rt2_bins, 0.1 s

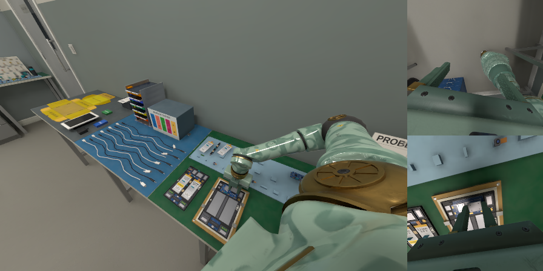R 274 -377 939, 0 0 -100, -94 -35 0, 29. L 299 398 1161, 0 0 -100, 0 -100 0, 110. Base. Camera 95 -53 1529, 62 -48 -62, -62 -79 0

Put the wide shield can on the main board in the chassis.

0 128 128 125 128 128 128 192 128 128 128 128 128 128 0 128 128 128
